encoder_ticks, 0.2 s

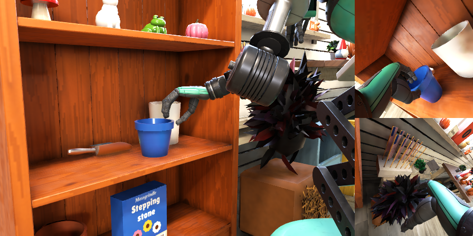R joints 135 15 -89 114 -110 95 -82, 505 77 769, 0 0 -100, 100 0 0, 96, tips 15 -12 123, 21 106 124, 4 106 125, -13 107 122, -28 104 102. L joints -10 21 11 130 135 90 -98, 360 498 524, 0 52 -86, -18 -84 -51, 26, tips 15 -26 124, 21 -68 125, 4 -67 126, -12 -68 122, -28 -70 109. Torso joints 16. Camera -580 473 660, 99 1 -15, 1 -100 -1
3585,2215,1040,3346,791,3125,1118,96,15,-12,123,21,106,124,4,106,125,-13,107,122,-28,104,102,1936,2286,2173,3528,3587,3067,933,26,15,-26,124,21,-68,125,4,-67,126,-12,-68,122,-28,-70,109,16

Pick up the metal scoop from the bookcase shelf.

3583,2215,1038,3346,789,3123,1119,96,15,-12,123,21,106,124,4,106,125,-13,107,122,-28,104,102,1897,2303,2216,3557,3601,3043,947,26,15,-26,124,21,-68,126,4,-67,126,-12,-68,122,-28,-70,109,17
